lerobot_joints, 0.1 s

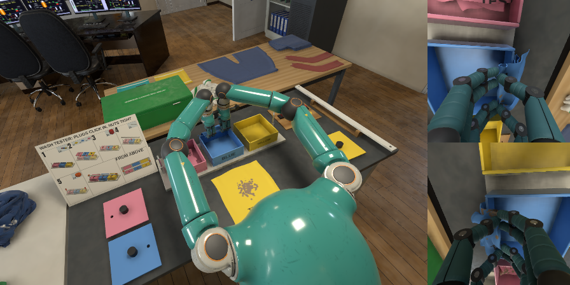R joints 128 44 -76 64 96 -93 -130, 645 -79 103, 10 2 -99, -99 1 -10, 0, tips 0 -6 144, 12 5 145, -12 7 146. L joints 137 32 -91 53 -72 86 50, 644 1 104, 11 -3 -99, 99 0 11, 0, tips 0 6 143, 12 -8 145, -12 -7 145. Torso joints 338. Base. Camera -114 269 850, 66 -25 -71, -43 -90 -9
{"right_j1.pos": 127.6, "right_j2.pos": 43.6, "right_j3.pos": -75.7, "right_j4.pos": 64.2, "right_j5.pos": 95.5, "right_j6.pos": -93.3, "right_j7.pos": -130.4, "right_grip.pos": 0, "right_thumb_x.pos": 0.0, "right_thumb_y.pos": -5.8, "right_thumb_z.pos": 143.8, "right_index_x.pos": 11.5, "right_index_y.pos": 5.3, "right_index_z.pos": 144.8, "right_middle_x.pos": -11.5, "right_middle_y.pos": 6.9, "right_middle_z.pos": 145.7, "left_j1.pos": 136.7, "left_j2.pos": 32.1, "left_j3.pos": -90.8, "left_j4.pos": 53.4, "left_j5.pos": -72.3, "left_j6.pos": 86.4, "left_j7.pos": 49.5, "left_grip.pos": 0, "left_thumb_x.pos": 0.0, "left_thumb_y.pos": 5.5, "left_thumb_z.pos": 143.4, "left_index_x.pos": 11.5, "left_index_y.pos": -7.6, "left_index_z.pos": 145.3, "left_middle_x.pos": -11.5, "left_middle_y.pos": -7.3, "left_middle_z.pos": 145.4, "t1.pos": 337.5, "forward.pos": 0.0, "left.pos": 0.0, "turn_left.pos": 0.0}

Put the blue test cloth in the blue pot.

{"right_j1.pos": 126.7, "right_j2.pos": 43.3, "right_j3.pos": -75.3, "right_j4.pos": 64.1, "right_j5.pos": 97.5, "right_j6.pos": -95.5, "right_j7.pos": -130.1, "right_grip.pos": 0, "right_thumb_x.pos": 0.0, "right_thumb_y.pos": 0.3, "right_thumb_z.pos": 141.0, "right_index_x.pos": 11.5, "right_index_y.pos": 1.3, "right_index_z.pos": 143.0, "right_middle_x.pos": -11.5, "right_middle_y.pos": 0.1, "right_middle_z.pos": 142.7, "left_j1.pos": 135.7, "left_j2.pos": 31.9, "left_j3.pos": -90.2, "left_j4.pos": 53.4, "left_j5.pos": -70.3, "left_j6.pos": 88.5, "left_j7.pos": 49.6, "left_grip.pos": 0, "left_thumb_x.pos": 0.0, "left_thumb_y.pos": 0.0, "left_thumb_z.pos": 141.0, "left_index_x.pos": 11.5, "left_index_y.pos": -2.6, "left_index_z.pos": 143.2, "left_middle_x.pos": -11.5, "left_middle_y.pos": -2.3, "left_middle_z.pos": 142.9, "t1.pos": 337.3, "forward.pos": -0.1, "left.pos": 0.2, "turn_left.pos": 0.0}
